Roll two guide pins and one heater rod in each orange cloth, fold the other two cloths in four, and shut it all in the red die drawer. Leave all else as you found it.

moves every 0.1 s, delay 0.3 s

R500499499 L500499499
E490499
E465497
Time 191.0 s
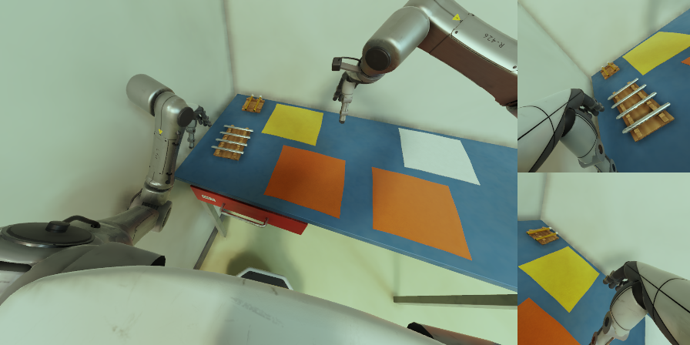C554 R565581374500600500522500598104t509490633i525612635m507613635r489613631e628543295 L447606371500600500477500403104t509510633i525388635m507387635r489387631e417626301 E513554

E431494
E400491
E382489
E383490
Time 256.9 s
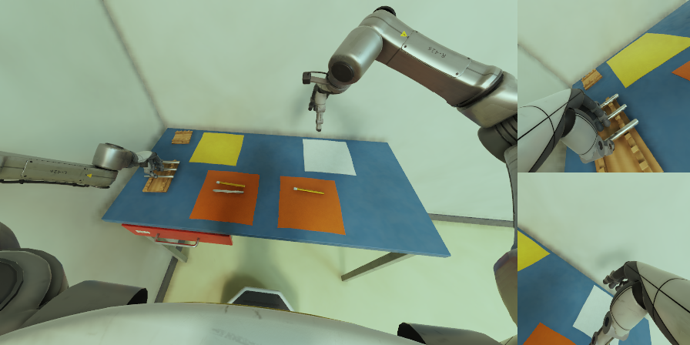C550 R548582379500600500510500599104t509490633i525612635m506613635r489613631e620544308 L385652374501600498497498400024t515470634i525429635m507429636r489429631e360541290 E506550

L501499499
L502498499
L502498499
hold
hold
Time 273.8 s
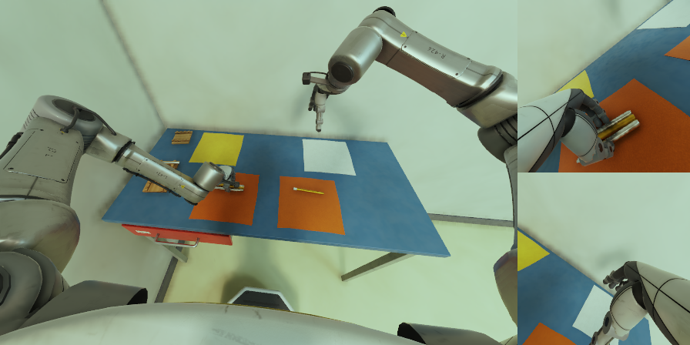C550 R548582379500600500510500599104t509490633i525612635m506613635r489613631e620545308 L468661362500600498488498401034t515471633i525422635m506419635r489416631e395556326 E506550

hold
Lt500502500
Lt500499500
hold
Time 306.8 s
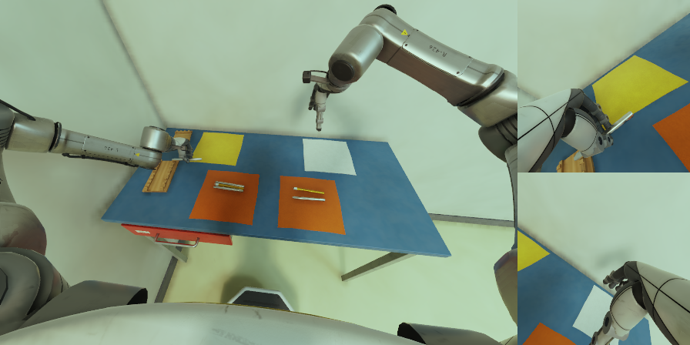C550 R548582379500600500510500599104t509490633i525612635m506613635r489613631e620544308 L421647391501600499495499400006t517461634i525439635m507439635r489441632e374543310 E506550

L551498490500501500500t503473489m499507497
L551499490500501500500t503473488e526505522
L551499489500502500500t503473488r500506497
L552499489t503473488
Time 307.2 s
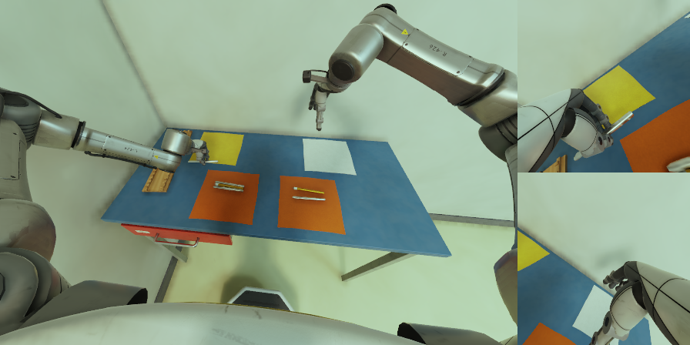C550 R548581379500600500510500599104t509490633i525612635m506613635r489613631e620544308 L439647387501600499494499400006t517461634i525439635m507439635r489441632e380544315 E506550

L553500489t503473489e534509522
L554499490500501500500t503473489r500505498e537508522
L553499489t503473489e538508520
L552500489500501500500t503473489e539508518
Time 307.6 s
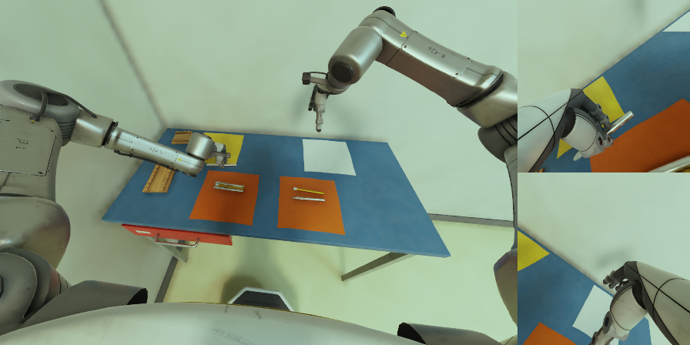C550 R548582379500600500510500599104t509490633i525612635m506613635r489613631e620544308 L461648383501600498492498400006t517461634i525439635m507439635r489441631e390548324 E506550

L552498489500502500500t503473488e541508517
L552500489t503473488e543511515
L551499490t503473488e541509512
L550499490501501500500t503473489e542509510
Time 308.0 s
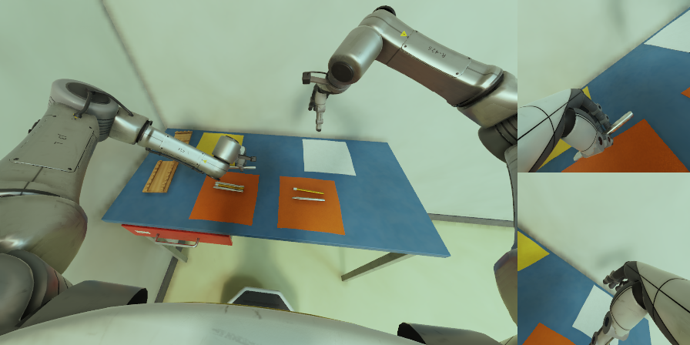C550 R548582379500600500510500599104t509490633i525612635m506613635r489613631e619544308 L487649379500600498490498401006t517461634i525439635m507439635r488441631e410551334 E506550

L548500489t503473489e542509508
L547499490500501499500t503473489e541508506
L545500491500501499500t503473489e541507504
L544500491t503473489e540506502
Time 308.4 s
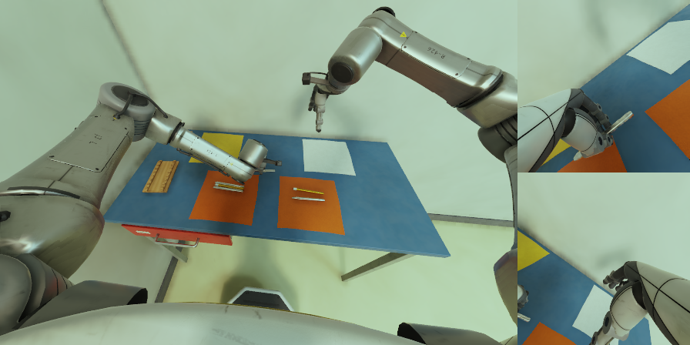C550 R548582379500600500510500599104t509490633i525612635m506613635r489613631e619544308 L506649375500600498489498401006t517461634i525439635m507439635r488441631e423554338 E506550

L542500491501501500500t503473488
L540500491500502500500t503473488
L538500491t503473488
L535500492t503473489e535506496
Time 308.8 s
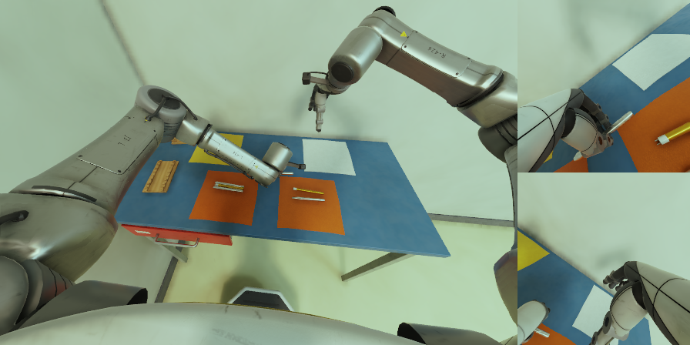C550 R548582379500600500510500599104t509490633i525612635m506613635r489613631e619544308 L525650372501600498488498401006t517461634i525439635m507439635r488441631e440557340 E506550

L532500493501501500500t502473489e533505495
L530501494t502473489r501506497e531507494
L529505493t502473489e529511492
L528509493t502473489e528515490
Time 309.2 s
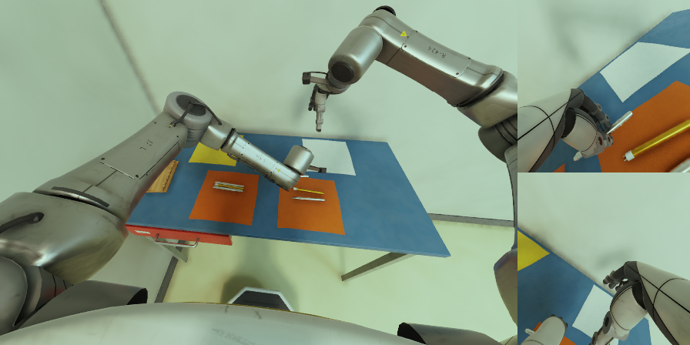C550 R548582379500600500510500599104t509490633i525612635m506613635r489613631e619544308 L543651369500600498486498401006t517461634i525439635m507439635r488441631e459560338 E506550

L523512494t503473489r500505498e525515490
L517514495t503473489e521515491
L509513497t503473488e512513493
L502510498t503473488e506510496
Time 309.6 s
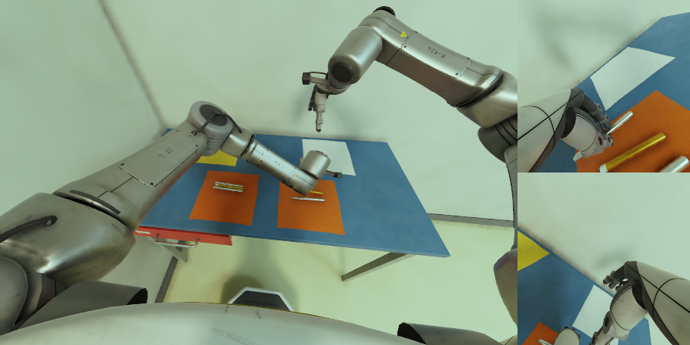C550 R548582379500600500510500599104t509490633i525612635m506613635r489613631e619544308 L554654367500600498485498401006t517461634i525439635m507440635r489441631e468564335 E506550

L499508499t503473489
L498506499t503473489
L499503499t502473489
Lt503473489
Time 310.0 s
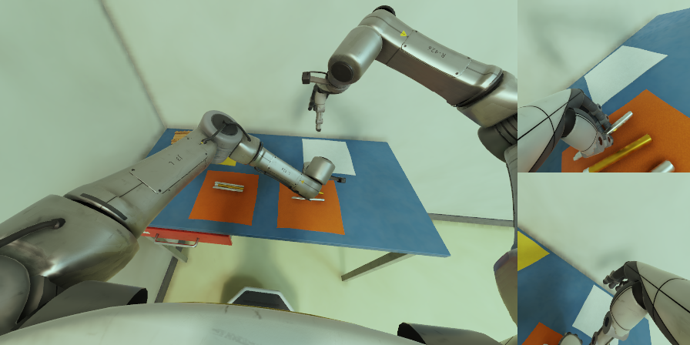C550 R547582379500600500510500599104t509490633i525612635m506613635r489613631e619544308 L558659366500600498485498401006t517461634i525439635m507440635r489441631e474568333 E506550

Lt503473489
Lt503473489m499506498
Lt503473489
Lt503473489
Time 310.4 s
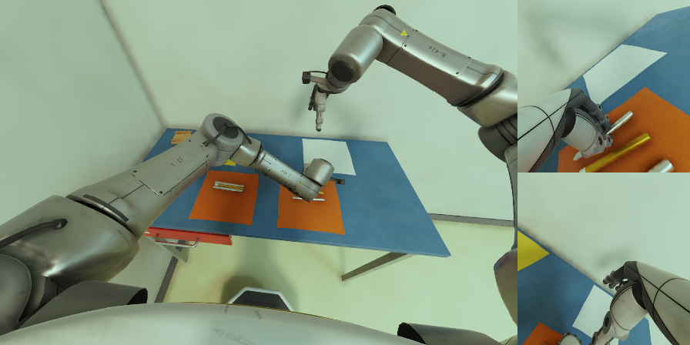C550 R548582379500600500510500599104t509490633i525612635m506613635r489613631e619544308 L558661366500600498485498401006t517461634i525439635m507440635r489441631e474570332 E506550

L497498499t503473488m500506497
L496498500t502473489
Lt502473489
Lt502473489
Lt502473489
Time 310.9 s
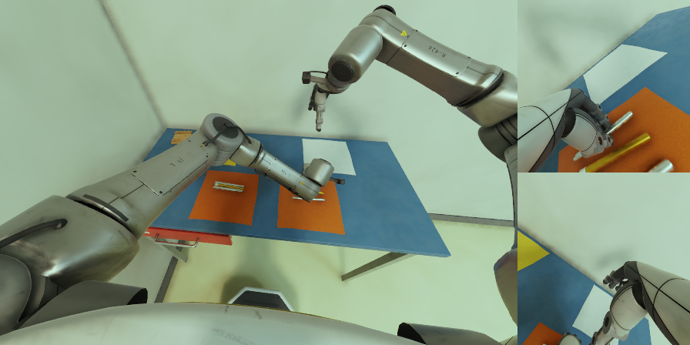C550 R548582379500600500510500599104t509490633i525612635m506613635r489613631e619544308 L558661366500600498485498401006t517461634i525439635m506440636r489441631e474570332 E506550

Lt502473488
L499499498t501486495i498508497m500503498r500503499
Lt500500501i500501500m500501500r500501500
Lt500501500i500499500m500499500r500499500
hold
Lt500499499i500499500m500499500r500498500
Lt500500499i500499500m500499500r500498500
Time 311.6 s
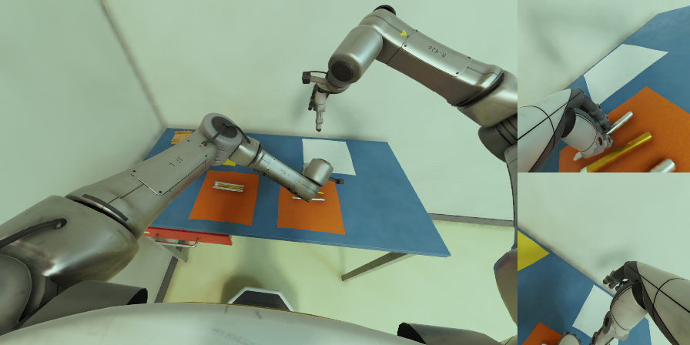C550 R548582379500600500510500599104t509490633i525612635m506613635r489613631e619544308 L557661366500600498485498401007t516462634i525439635m506439635r489441631e473570332 E506550

Lt499504500i500495500m500495500r500494500
Lt499505500i500494500m500493500r500492500
Lr500493500
hold
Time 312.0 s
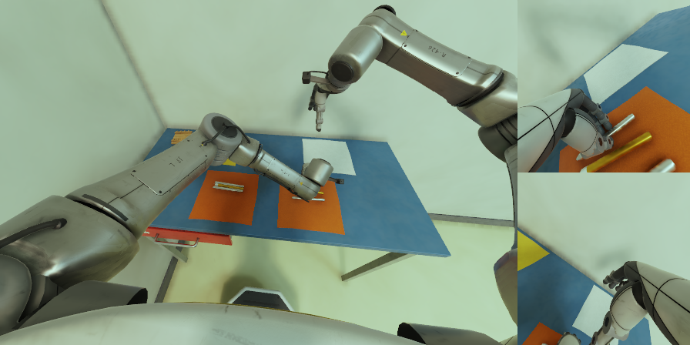C550 R548582379500600500510500599104t509490633i525612635m506613635r489613631e619544308 L558661366500600498485498401010t516463634i525437635m506438636r489439631e473570332 E506550

hold
hold
hold
hold
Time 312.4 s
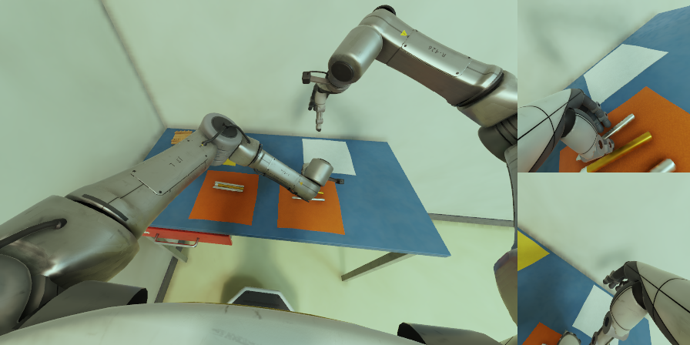C550 R548582379500600500510500599104t509490633i525612635m506613635r489613631e619544308 L558661366500600498485498401021t515468634i525431635m506431636r489431631e473570332 E506550

L499493499
L499487499
L499485499
L499485499
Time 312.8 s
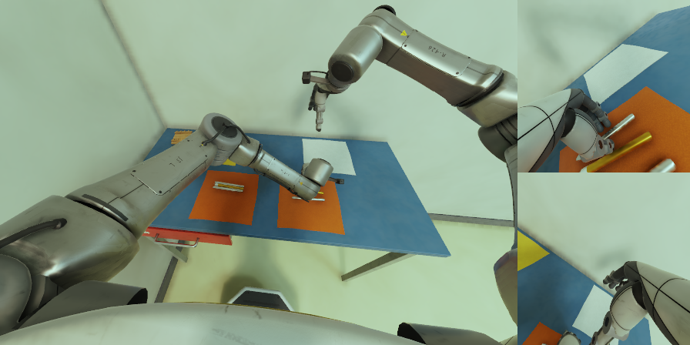C550 R548582379500600500510500599104t509490633i525612635m506613635r489613631e619544308 L557661366500600498485498401021t515468634i525431636m506431636r489431631e473570332 E506550

L499490499
hold
hold
L499499498t500501500i499498500m500498500r500498500
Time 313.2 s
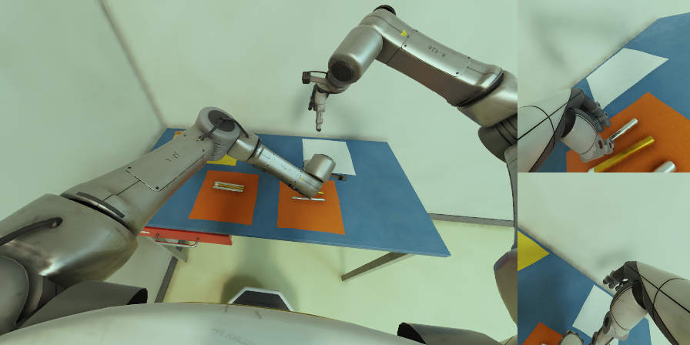C550 R548582379500600500510500599104t509490633i525612635m506613635r489613631e619544308 L558655366500600498485498401021t515468634i525431636m506431636r489431631e472567334 E506550

L498499497500499500500t499505500i499495500m500495500r500494500
L498499496t499508500i500491500m500491500r500491500
L499499495500499500500t498510500i500490500m500489500r500489500
L499498495t498511500i500489500m500489500r500489500
L499498495500499500500t498511500i500489500m500489500r500489500
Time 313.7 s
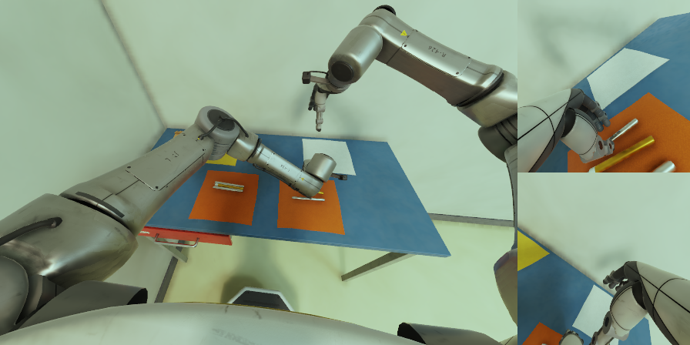C550 R548582379500600500510500599104t509490633i525612635m506613635r489613631e619544308 L557655366500600498486498401027t515471634i525428635m506428636r489427631e472566334 E506550

L498498496t498512500i500489500m500489500r500489500
L498499496t498511500i500489500m500489500r500489500e502500499
L498499496500499500500t498511500i500489500m500489500r500489500e502499499
L499499495t498511500i500489500m500489500r500489500e502500499
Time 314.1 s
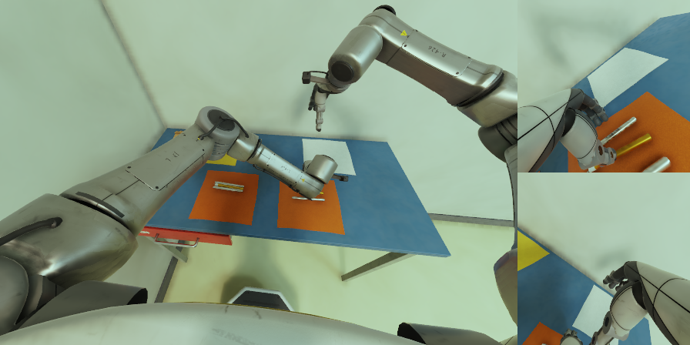C550 R548582379500600500510500599104t509490633i525612635m506613635r489613631e619544308 L557655364500600498487498401053t513484634i525414636m506414636r489413631e472566334 E506550

L499499495500499500500t498511500i500489500m500489500r500489500e502501499
L499498496t498511500i500489500m500489500r500489500
L498498495500499500500t499510499i500491500m500490500r500490500
L498499495i500494499m500493499
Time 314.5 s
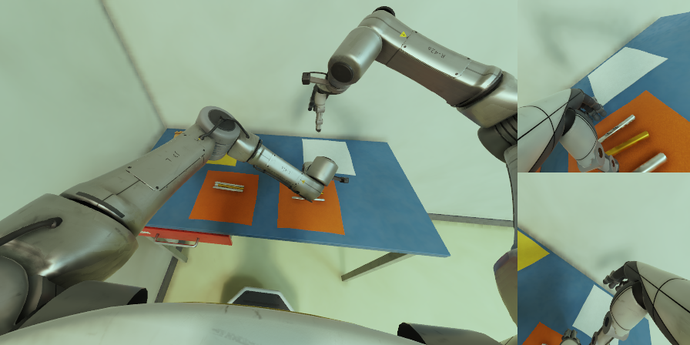C550 R548582379500600500510500599104t509490633i525612635m506613635r489613631e619544308 L557655362500600498489498401085t510499634i525399636m506398636r489398631e473566334 E506550

L498499496500499500500
L499499496
L499499496500499499500i500499500
L499498495
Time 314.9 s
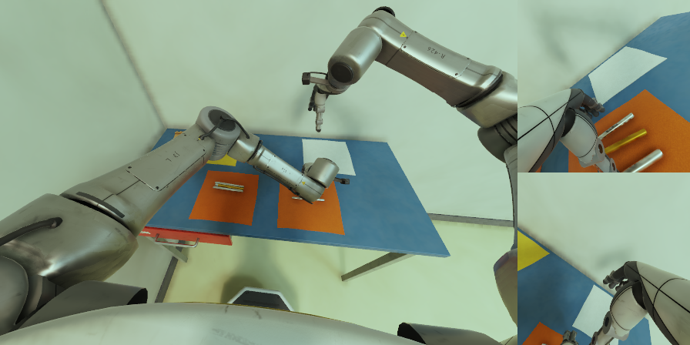C550 R548582379500600500510500599104t509490633i525612635m506613635r489613631e619544308 L557655361500600498490498401103t509509633i525390635m506389635r489388632e473566334 E506550

L498498495500499500500
L498499496
L499499496500499500500
L499498495
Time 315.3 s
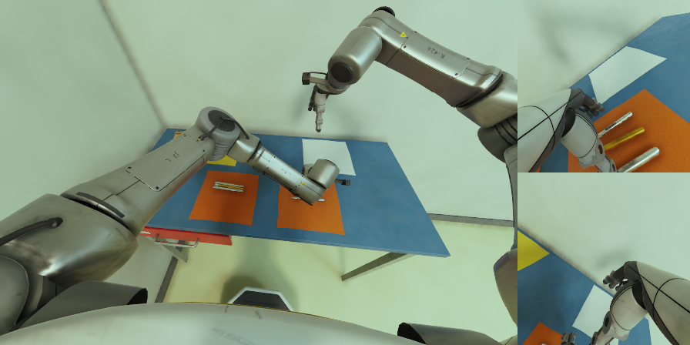C550 R548582379500600500510500599104t509490633i525612635m506613635r489613631e619544308 L557655360501600498491498400104t509509633i525388635m506388635r489388632e472567334 E506550

L499498495500499500500
L498499496
L498499496500499500500
L498499496
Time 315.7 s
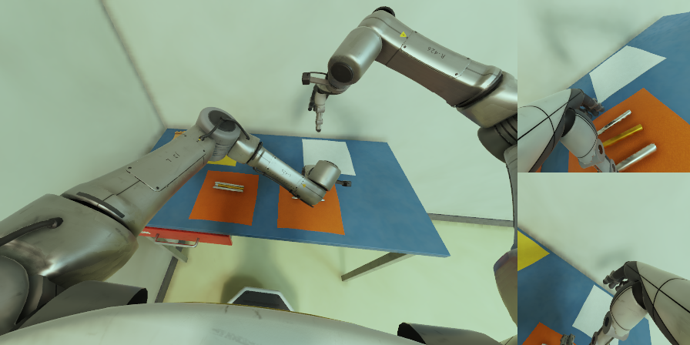C550 R548582379500600500510500599104t509490633i525612635m506613635r489613631e619544308 L557655358500600498492498400104t509509633i525388635m506388635r489388632e473567333 E506550

L499498495500499500500
L499498495500499500500
hold
hold
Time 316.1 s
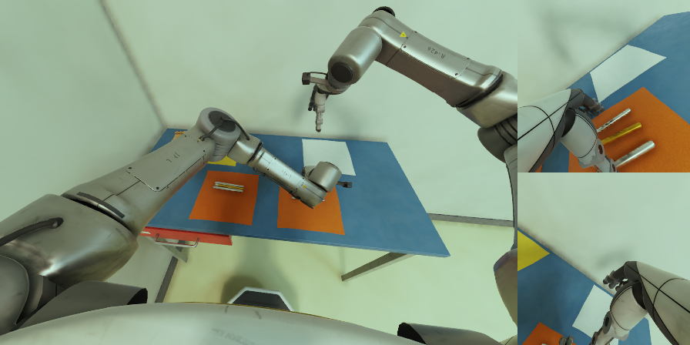C550 R548582379500600500510500599104t509490633i525612635m506613635r489613631e619544308 L557655357500600498494498400104t509509633i525388635m506388635r489388632e473567333 E506550

hold
L499505499
L499511499
L499512499e504507497
L499509499
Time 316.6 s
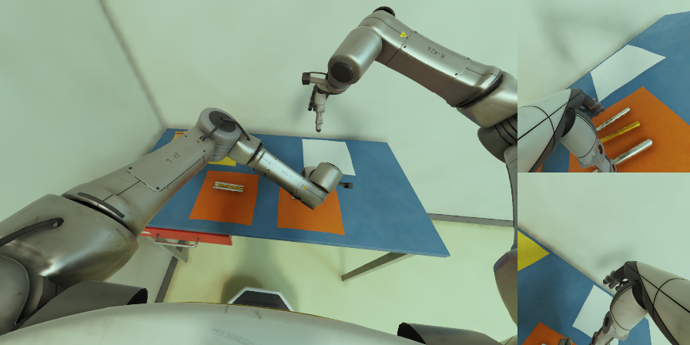C550 R548582379500600500510500599104t509490633i525612635m506613635r489613631e619544308 L557654356500600498495498400104t509509633i525388635m506388635r489388632e473567333 E506550

L499507499
L499506499
hold
L498500499
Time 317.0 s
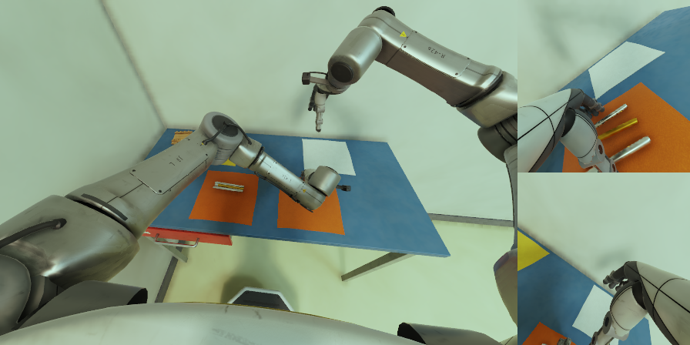C550 R548582379500600500510500599104t509490633i525612635m506613635r489613631e619544308 L557659356500600498494498400104t509509633i525388635m506388635r489388632e474569332 E506550

hold
hold
L499499499t500498500i500501500m500503500r500501500
L499499498t500496501m500502500r500504500
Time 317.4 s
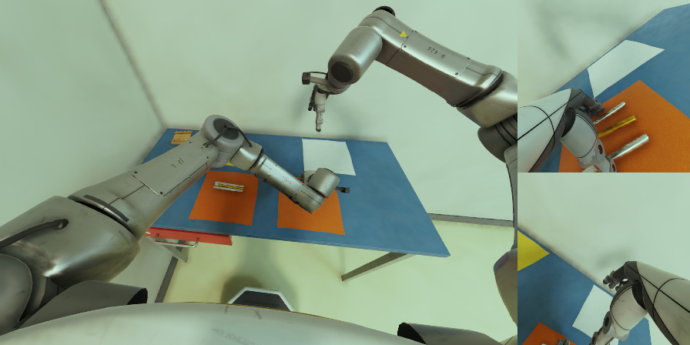C550 R548582379500600500510500599104t509490633i525612635m506613635r489613631e619544308 L557661356500600498494498400104t509509633i525388635m506388635r489388632e474571332 E506550

Lt500486503i500506502m500505501r500505500
L499499498t500497500i500503500m500503500r500502500
L499499498t500498499i500505500m500505500r500503500
Li500502499m500505500r500504500
L498499498t500499499i500503499
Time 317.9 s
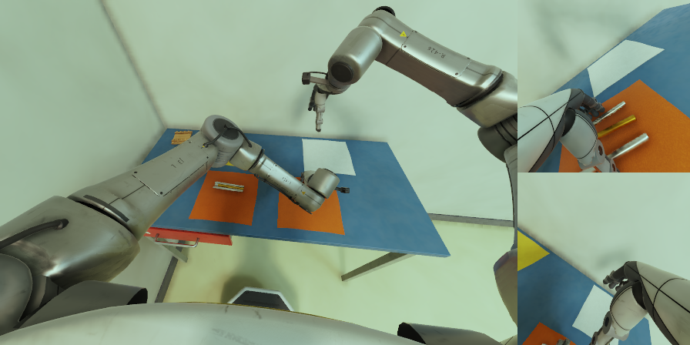C550 R548582379500600500510500599104t509490633i525612635m506613635r489613631e619544308 L557661356500600498494498400098t509505634i525390635m506391635r489391631e474571332 E506550

L498499497t500496500i500502500m500502500r500505500
Lt500487501i500506501m500504500r500505500
L499499498t501481501i500510501m500507500r500506500
L499499498t501475500i499515501m500509500
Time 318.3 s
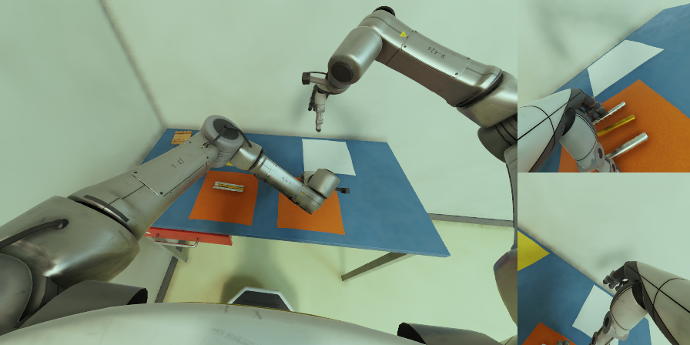C550 R548582379500600500510500599104t509490633i525612635m506613635r489613631e619544308 L557661355500600498494498400090t510502634i525396635m506396635r489395631e474571332 E506550

Lt500482499r500503500
L499499498t499489499
L499499498t497516499i501495499m500499500r500502500
Li501493499m500499500
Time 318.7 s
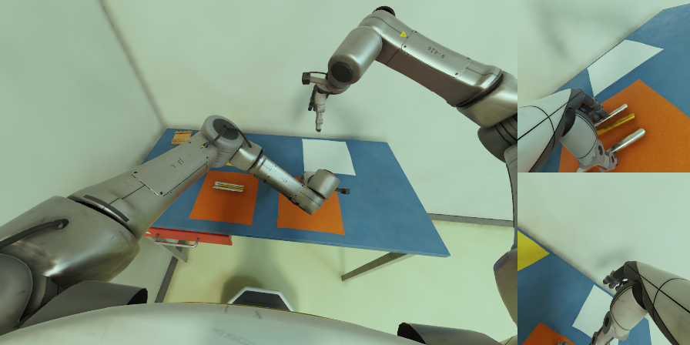C550 R548582379500600500510500599104t509490633i525612635m506613635r489613631e619544308 L557661355500600498494498400064t513485635i525406636m506403635r489402631e474571332 E506550

hold
hold
Lt500499500i500501500m500502500r500501500
L499499498t500495500i500501500m500501500r500503500
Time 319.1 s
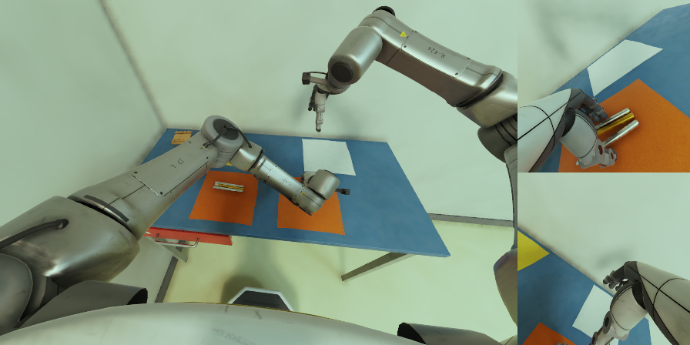C550 R548582379500600500510500599104t509490633i525612635m506613635r489613631e619544308 L557661354500600498494498400065t512487634i525407636m506405635r489404631e474571332 E506550

Lt501489500i500504500m500502500r500505500
L498499498t500497500i500502500m500502500r500502500
L498499498t500499500i500504500m500505500r500504500
L499499498t500501500i500504500m500505500r500503500
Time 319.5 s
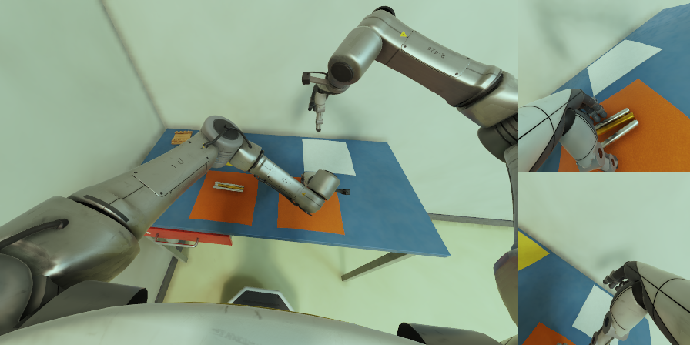C550 R548582379500600500510500599104t509490633i525612635m506613635r489613631e619544308 L557661354500600498494498400068t512490634i525406636m506406635r489406631e474571332 E506550

L499499498t500494500i500502500m500501500r500504500
L499499497t500492500i500502500
Lt501491500i500502500m500501500r500502500
L499498498t500494500i500503500m500502500r500504500
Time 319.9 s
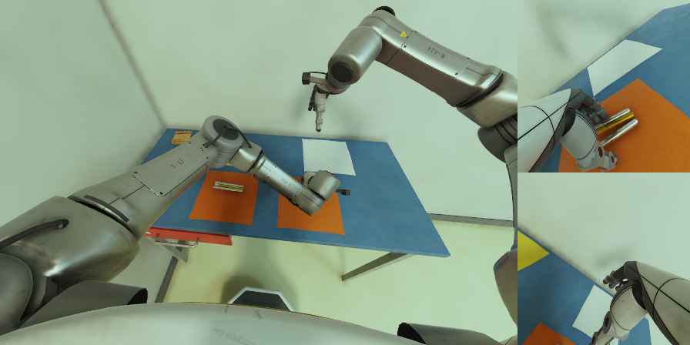C550 R548582379500600500510500599104t509490633i525612635m506613635r489613631e619544308 L557661354500600498494498400059t513486634i525411636m506410635r489410631e474571332 E506550

L499499498t500495500i500504500m500504500r500501500
L499499498t500496499i500504499m500504499r500501500
L498499498t500496499i500504499m500504499r500501500
L498499498t500496499i500504500m500504500
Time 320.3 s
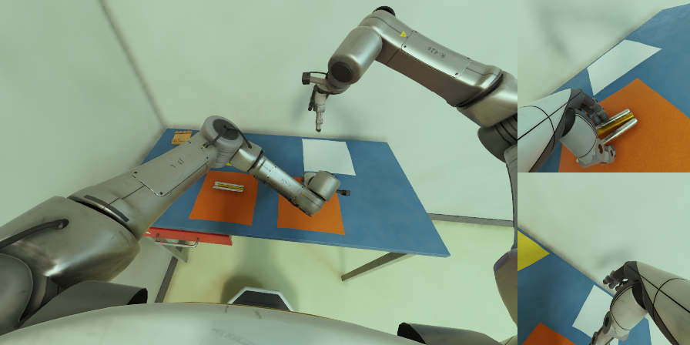C550 R548582379500600500510500599104t509490633i525612635m506613635r489613631e619544308 L557661353500600498494498400050t514478634i525413636m506411635r489413631e474571332 E506550

L499499498t500497500i500503500
L499499498t500497500i500503500m500502500r500501500
Lt500497500i500503500m500503500
Lt500498500i500503500r500501500
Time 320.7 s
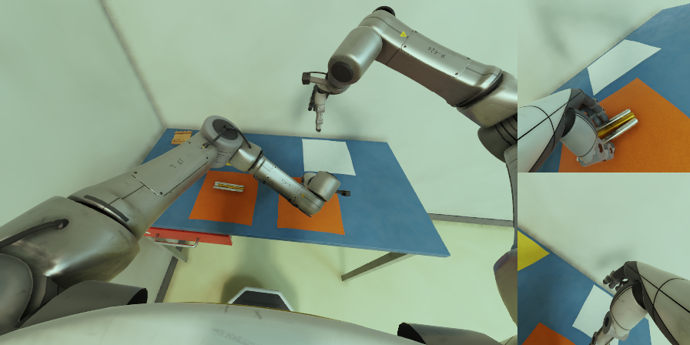C550 R548582379500600500510500599104t509490633i525612635m506613635r489613631e619544308 L556661353500600498494498400041t515473633i525417635m506415635r489414631e474571332 E506550

Lt500498500i500503500m500503500
Lt499507501m500503500r500506500
hold
hold
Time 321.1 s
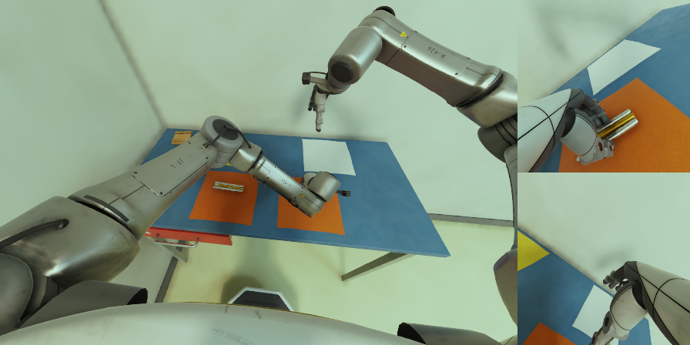C550 R548582379500600500510500599104t509490633i525612635m506613635r489613631e619544308 L556661353500600498494498400035t515470633i525420635m506419635r489415632e474571332 E506550

Lm500502500
Li500501501
hold
Lm501501501
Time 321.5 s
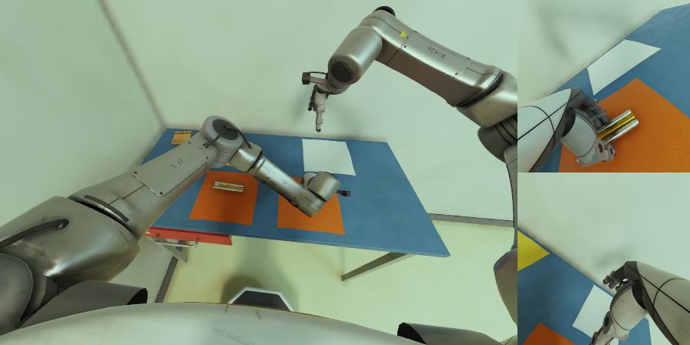C550 R548582379500600500510500599104t509490633i525612635m506613635r489613631e619544308 L556661353500600498494498400040t514477634i525421635m506420635r489420632e474571332 E506550

Lt500503500i500497500m501498501r500498500
Lt499505500i500495500m501494501r500496500
Li500495499m500494500
Lm499496499
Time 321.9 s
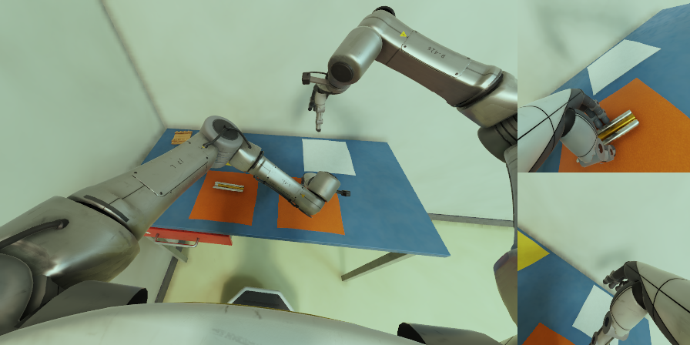C550 R548582379500600500510500599104t509490633i525612635m506613635r489613631e619544308 L556661353500600498494498400039t514477634i525422636m507421636r489420632e474571332 E506550

Lm499499499
hold
hold
hold
R512507497t500502501i500498501m500497500r500497500 L499494499
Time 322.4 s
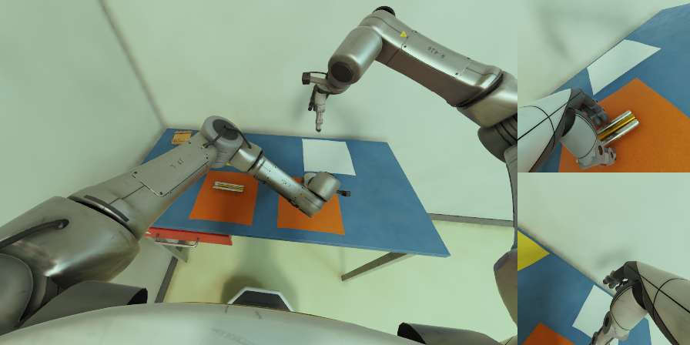C550 R548582379500600500510500599104t509490633i525612635m506613635r489613631e619544308 L556661353500600498494498400050t513482634i525417635m506416635r489416632e474571332 E506550

R526515496t501506501i500494501m500494500r500494500 L499489499
R532518495501500500500t501509501i500491501m500491500r500491500 L499487499
R531519495t502510500i500492499m500489500r500490500 L499488498e501492502
R528520495501501500500t502510500m500489500r500489500 L498489499e500491502
R525521495t502509500m500489500r500489500 L496490500t500498500i500501500m500501500r500501500
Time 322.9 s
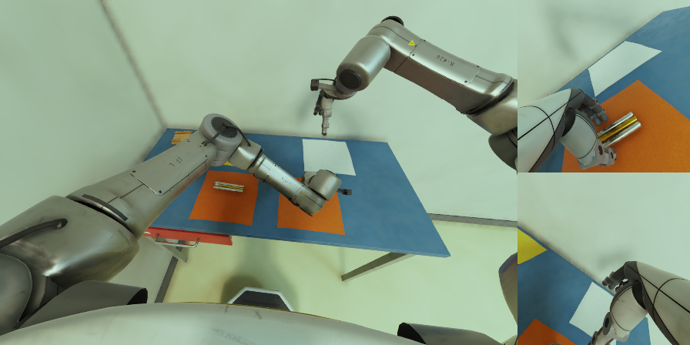C550 R555587378500600500510500599097t509494634i525606637m506609635r489609631e623546304 L557658352500600498494498400050t513482634i525417635m506416635r489416632e474570332 E506550

R523521494t502509500i500498499m500489500r500489500 L494491501500501500500t500496499
R522522494501500499500t502510500i500494500m500489500r500489500 L492492503501501500500t501489499i500505500m500503500r500503500
R519524494t502510500i500490500m500489500r500489500 L488492506501502500500t500498500i500502500
R517524494t502510500i500489500m500489500r500489500 L483492508501502500500t500499500m500501500r500504500
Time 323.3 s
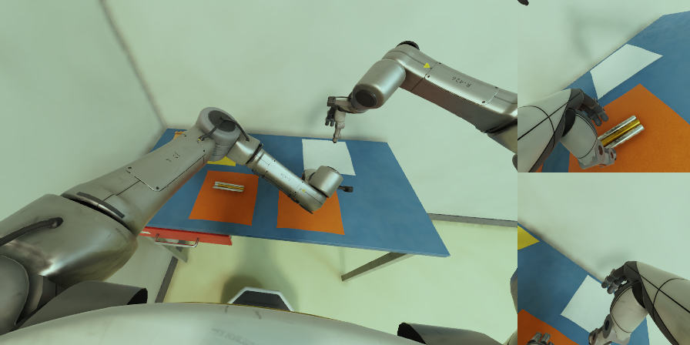C550 R567596377500600501511499599075t511506634i525600635m506595635r489595631e631550296 L556654353500600498494498400049t513481634i525417635m506416635r489417632e472567334 E506550

R515525494t502509500i500489500m500489500r500489500 L480493511501502500500t500491498i499506499m500504499
R513527493t501509500i500489500m500489500r500489500 L479494512501502499500t500498500i500503500m500503500r500503500e482492506
R511529492t501509500i500489500m500495500r500495500 L481496511i500503501m500504501r500502500
R511531491t501509500i500489500m500495500r500495500 L483497510501501500500t499501501i500500501m500500501r500503500
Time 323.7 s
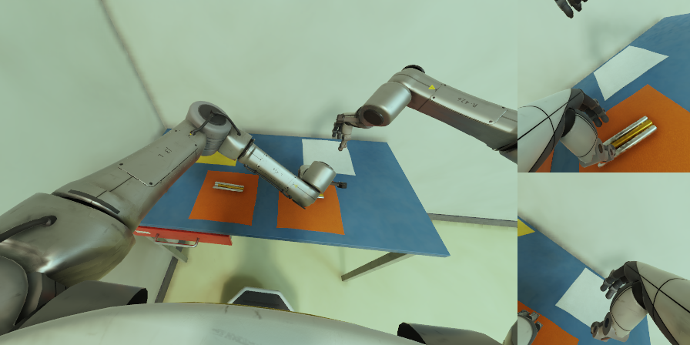C550 R576607375500600502511498599051t513518634i525589635m506581635r489582631e637554289 L550651356500600500491500400042t514477634i525419635m506418635r489420632e467564336 E506550

R511532490501501500500t500503500i500490500 L485499509t501489498i500506499m500503499
R510533490t501503500i500495500 L486500508t500499501i500503500m500503500
R508534491t500503499 L486500508t500498500i500503500m500503500
R507534492t501514496i500494498m500495498 L486501509t500495499i500505499m500504500r500502500
